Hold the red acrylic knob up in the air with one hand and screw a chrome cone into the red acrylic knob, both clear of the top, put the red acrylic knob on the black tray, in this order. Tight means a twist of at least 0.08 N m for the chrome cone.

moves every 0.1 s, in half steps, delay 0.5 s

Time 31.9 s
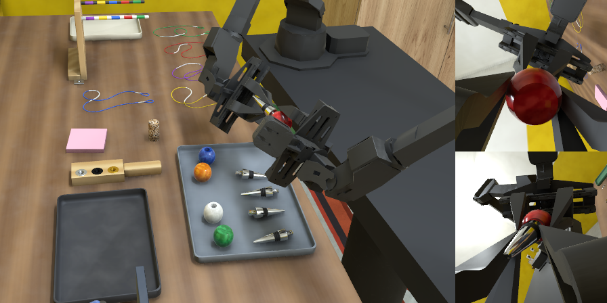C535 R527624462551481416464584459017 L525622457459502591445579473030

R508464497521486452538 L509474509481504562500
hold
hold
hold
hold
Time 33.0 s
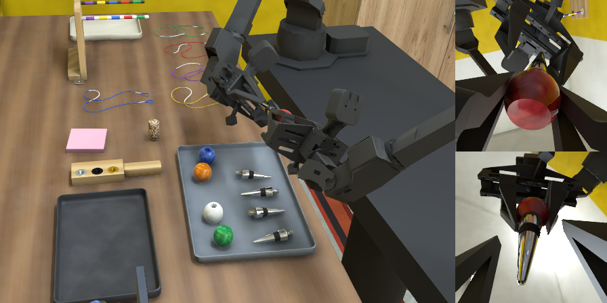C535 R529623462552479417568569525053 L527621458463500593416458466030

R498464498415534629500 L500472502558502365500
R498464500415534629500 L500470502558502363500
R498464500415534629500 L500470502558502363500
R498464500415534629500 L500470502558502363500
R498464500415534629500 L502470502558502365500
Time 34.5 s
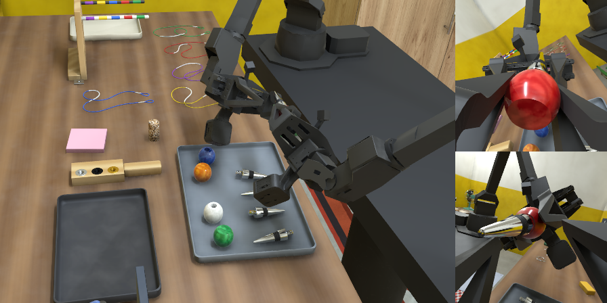C535 R529623462552479417421450463053 L527621458463500593572563528030

R498464500415534629500 L500470502560502363500
R498464500415534631500 L500470502560502363500
R498464500415534631500 L500470502560502363500
R498464500415534631500 L500470500560502363500
R498464500415534631500 L500470500560502363500
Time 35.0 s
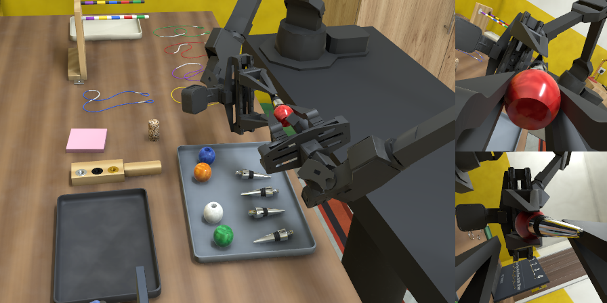C535 R529623462552479417493402520053 L527621458463500593586462534030

R498464500415534629500 L500470500560502363500
R498464500415534631500 L500470500560502363500
R498464500418532624500 L500470500557502369500
R498464500439524590500 L500470500541502407500
R498464500462512551500
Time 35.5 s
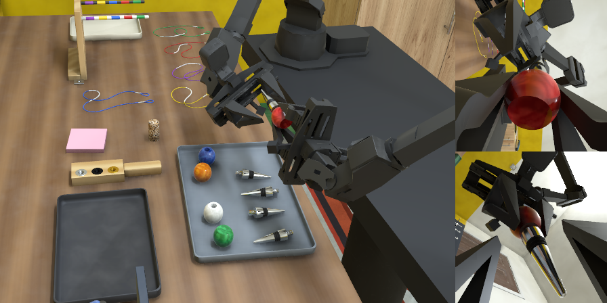C535 R529623462552479417572457555053 L527621458463500593509400504030

L500470500512500486500
L500470500506500501500
R498464500491502509490
R498458502492502511500 L500470502503500507500
R497454504496504514500 L502472502503500508500
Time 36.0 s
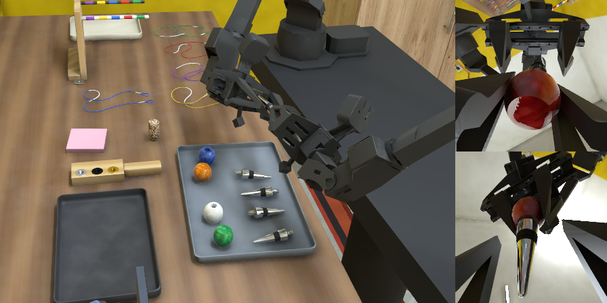C535 R529623462552479417580547538053 L527621458463500593429435472030

R502450502499506520500
R504446503502508527500
R504446501506508529500
R504448501508508531500
R504450501504506527500
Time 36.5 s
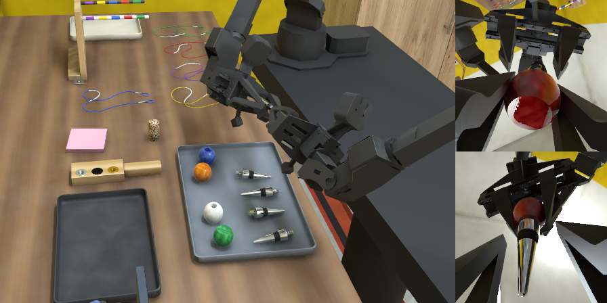C535 R529623462552480417578550537043 L527621458463500593427439471030

R504452503503506523500
R504454503
hold
L500472502
hold
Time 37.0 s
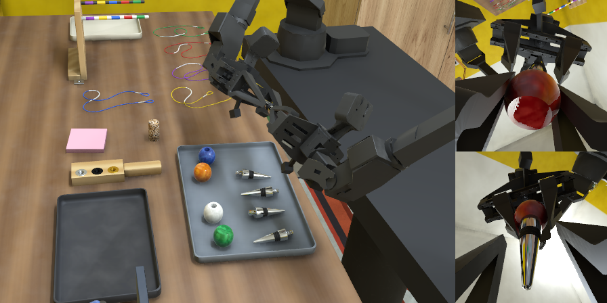C535 R529622461550494414573557539043 L527621459463500593427438471030

R504454503491500505460
R504454503491500505460
R504454503491500505472
hold
R504452501494500497500 L502474502500500514500
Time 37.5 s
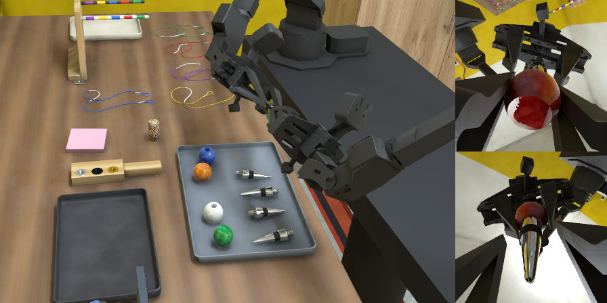C535 R529622461548500413570559539043 L527621459463500593427438471030

R502450498514500462500 L502476502485500550500
R499446496534500420500 L502478502464500594500
R497444495550500388500 L500480502451500628500
R495442493556500375500 L498480502446500642500
R495444491559500371500 L494478499445500646500
R495448491561500371500 L492476499445498646500
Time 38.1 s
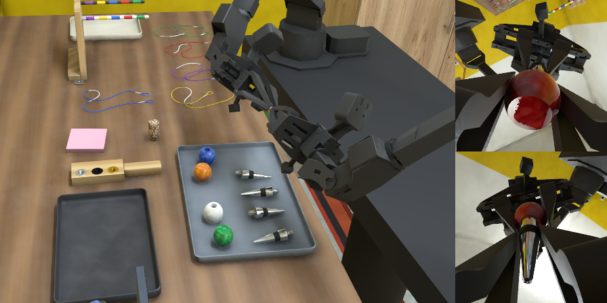C535 R529622461549501413570559539017 L527621458463500593428437471030

R497450492561500369500 L492474499445498648500
R499454494561500369500 L490472499445498648500
R503458494563500370500 L490470499445498648500
R505462495563498370500 L490468499445500648500
R507464495563498370500 L492466501445500648500
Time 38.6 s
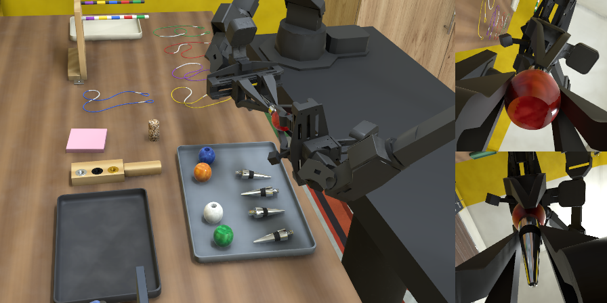C535 R528622461548500412586481547017 L527622459463502593493400500030

R507464495563498372500 L494464501445500648500
R507466495563500370500 L496462501447500648500
R507466495565500370500 L497460504447502648500
R509468495565500370500 L501460504447502648500
R511468495565498368500 L503460507446502650500
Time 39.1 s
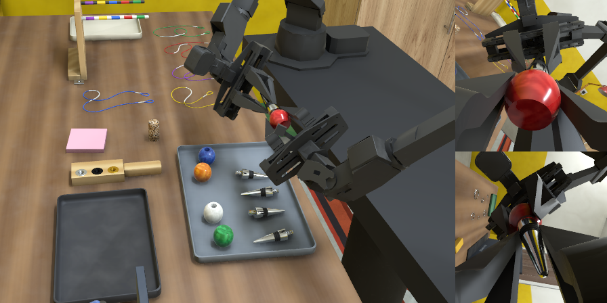C535 R527622461546501411527405513017 L525623458460504592577447536030

R510466497565498368500 L505460509444502650500
R512466498565498368500 L508462511444502650500
R515466496565498368500 L510466512442502649500
R515464496563498368500 L512468512442504649500
R515464496563498368500 L514470512443504647500
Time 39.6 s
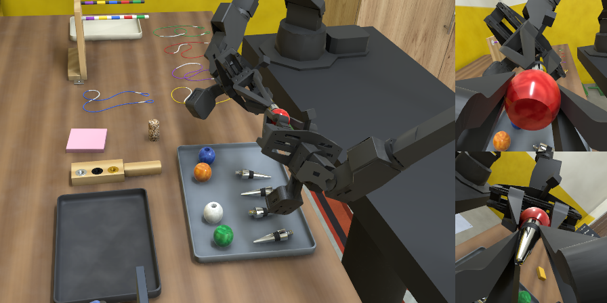C535 R528623461547502412440428466016 L524622457458502591580549536030

R513462496563498368500 L514470514443504647500
R511462493563498366500 L514472514443502647500
R509460493564500364500 L514472514442502649500
R509460493564500364500 L514472514444502650500
R507462491563500366500 L514474514445504648500
